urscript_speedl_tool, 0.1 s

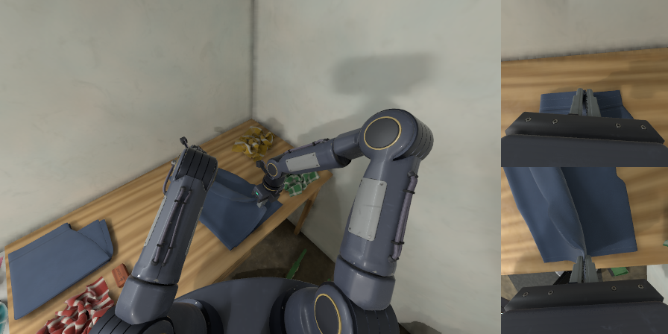R 46 682 397, -23 97 -4, 80 22 56, 4. L -305 724 651, -42 75 51, 83 9 54, 6. Base. Head -6 49. Camera 1597, 0 76 65, 100 -1 0

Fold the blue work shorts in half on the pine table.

speedl(in_tool([0.006, 0.097, 0.056, 0.10, -0.01, 0.08]), a=5) # right
rq_move(252) # right
speedl(in_tool([-0.017, 0.048, 0.033, 0.18, -0.06, -0.08]), a=5) # left
rq_move(237) # left
set_base([0.000, 0.000, 0.00])
set_head([0.00, 0.00])
